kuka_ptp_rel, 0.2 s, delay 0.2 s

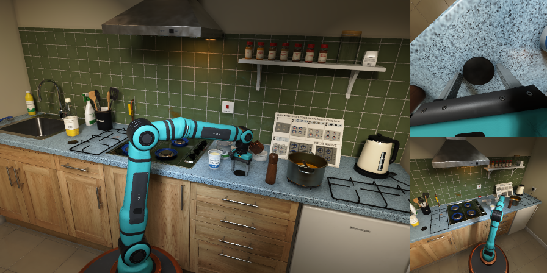R joints 24 3 101 0 77 -25, 624 -255 12, 0 0 -100, 0 100 0, 79. Base. Camera -557 -875 720, 75 56 -36, 60 -80 3

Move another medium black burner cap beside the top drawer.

PTP_REL {A1 0.00, A2 -0.15, A3 -1.34, A4 0.00, A5 1.49, A6 0.01}
GRIP(83.7)
